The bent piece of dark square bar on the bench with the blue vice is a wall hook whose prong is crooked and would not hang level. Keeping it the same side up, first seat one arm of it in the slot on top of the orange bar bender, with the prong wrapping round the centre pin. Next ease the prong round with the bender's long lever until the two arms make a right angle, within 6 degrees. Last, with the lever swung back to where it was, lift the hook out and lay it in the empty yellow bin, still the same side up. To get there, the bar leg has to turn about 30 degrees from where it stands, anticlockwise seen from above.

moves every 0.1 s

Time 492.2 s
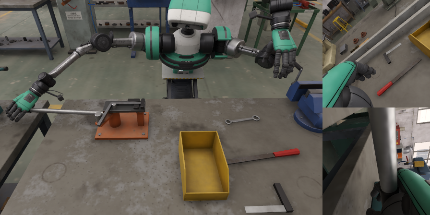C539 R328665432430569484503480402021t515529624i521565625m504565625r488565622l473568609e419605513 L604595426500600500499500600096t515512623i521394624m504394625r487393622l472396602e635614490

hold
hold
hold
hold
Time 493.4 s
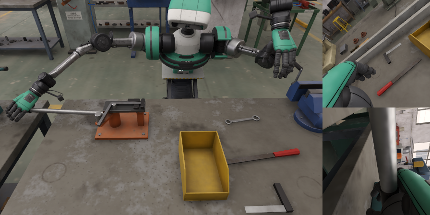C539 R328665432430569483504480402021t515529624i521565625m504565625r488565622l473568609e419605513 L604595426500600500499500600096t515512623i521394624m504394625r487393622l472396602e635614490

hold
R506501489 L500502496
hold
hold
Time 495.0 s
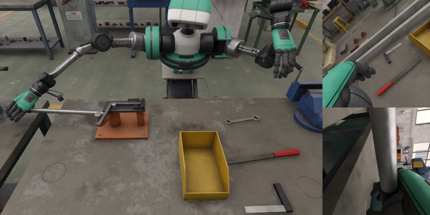C539 R328665432429569483504480402021t515529625i521565625m504565625r488565622l473568609e419605513 L604595426500600500499500600096t515512623i521394624m504394625r487393622l472396602e635614490

hold
hold
R507502488
hold
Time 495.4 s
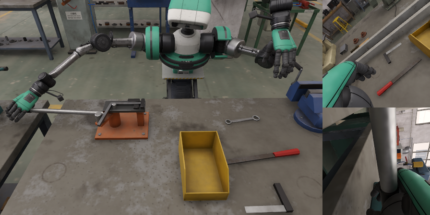C539 R328665432429569483504480402021t515529625i521565625m504565625r488565622l473568609e419605513 L604595426500600500499500600096t515512623i521394624m504394625r487393622l472396602e635614490

Rt501508499
hold
hold
hold
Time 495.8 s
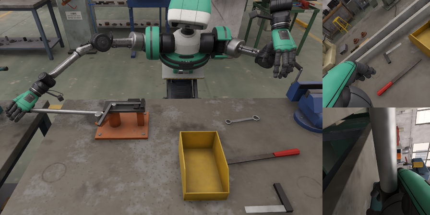C539 R328665432429569483504480402021t515529625i521565625m504565625r488565622l473568609e419605513 L604595426500600500499500600096t515512623i521394624m504394625r487393622l472396602e635614490

hold
hold
hold
hold
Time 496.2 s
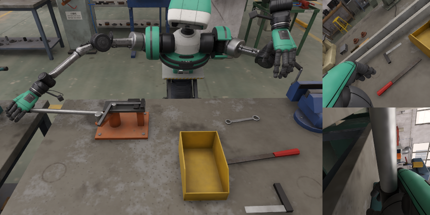C539 R328665432429569483504480402021t515529625i521565625m504565625r488565622l473568609e419605513 L605595426500600500499500600096t515512623i521394624m504394625r487393622l472396602e635614490

Rt501507499
hold
hold
hold
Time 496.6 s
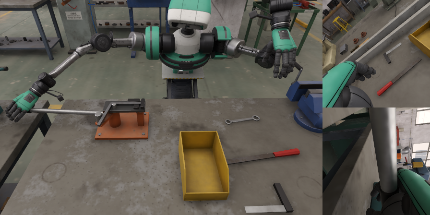C539 R328665432429569483504479402021t515529624i521565625m504565625r488565622l473568609e419605513 L605595426500600500499500600096t515512623i521394624m504394625r487393622l472396602e635614490

hold
hold
hold
hold
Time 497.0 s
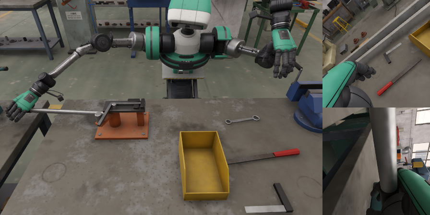C539 R328665432429569483504479402021t515529624i521565625m504565625r488565622l473568609e419605513 L605595426500600500499500600096t515512623i521394624m504394625r487393622l472396602e635614490

hold
R508502488
hold
Rt501506499
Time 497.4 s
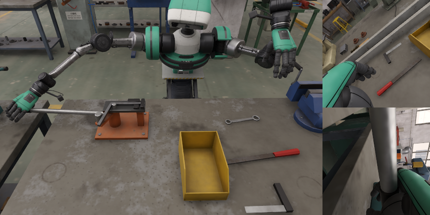C539 R328665432429569483504479402021t515529624i521565625m504565625r488565622l473568609e419605513 L604595426500600500499500600096t515512623i521394624m504394625r487393622l472396602e635614490

hold
hold
hold
hold
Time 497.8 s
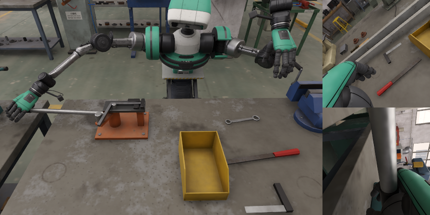C539 R328665431430569483504480402021t515529624i521565625m504565625r488565622l473568609e419605513 L604595426500600500499500600096t515512623i521394624m504394625r487393622l472396602e635614490

Rt500506499
hold
hold
Rt501505500
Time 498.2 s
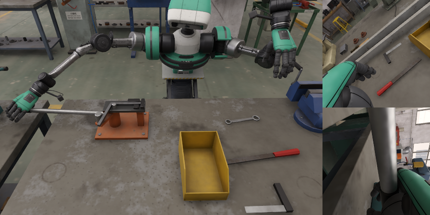C539 R328665431430569483504480402020t515529624i521565625m504565625r488565622l473568609e419605513 L604595426500600500499500600096t515512623i521394624m504394625r487393622l472396602e635614490

hold
hold
hold
hold
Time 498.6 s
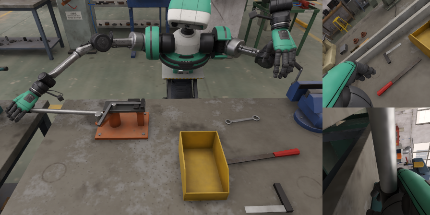C539 R328665431430569483504480402022t514528625i521565625m504565625r488565622l473568609e419605513 L604595426500600500499500600096t515512623i521394624m504394625r487393622l472396602e635614490

Rt502507499
hold
hold
Rt502507499
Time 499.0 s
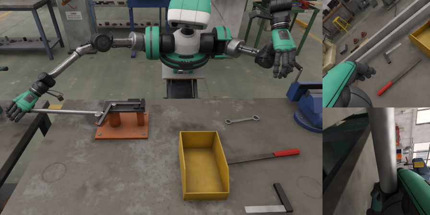C539 R328665431430569483504480402021t515529624i521565625m504565625r488565622l473568609e419605512 L604595426500600500499500600096t515512623i521394624m504394625r487393622l472396602e635614490

hold
hold
hold
Rt501506500
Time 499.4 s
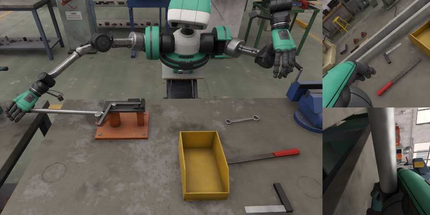C539 R328665431430570483504480402020t515529624i521565625m504565625r488565622l473568609e419605512 L604595426500600500499500600096t515512623i521394624m504394625r487393622l472396602e635614490

hold
hold
hold
R507501488503504500500t502507499
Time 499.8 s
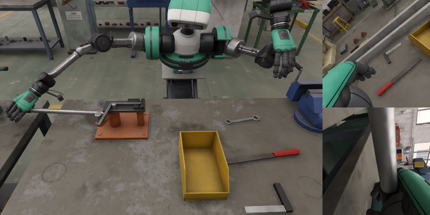C539 R328665431430570483504480402021t515528625i521565625m504565625r488565622l473568609e419605512 L604595426500600500499500600096t515512623i521394624m504394625r487393622l472396602e635614490

hold
hold
hold
hold
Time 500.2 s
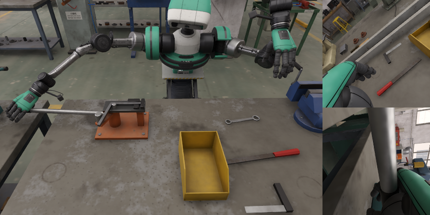C539 R328665431430570483504480402020t515529624i521565625m504565625r488565622l473568609e419605512 L604595426500600500499500600096t515512623i521394624m504394625r487393622l472396602e635614490

hold
hold
hold
R507501488
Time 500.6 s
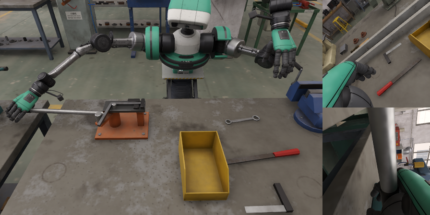C539 R328665431430570483504480402020t515529624i521565625m504565625r488565622l473568609e419605512 L604595426500600500499500600096t515512623i521394624m504394625r487393622l472396602e635614490

Rt502505500
hold
hold
Rt503506499
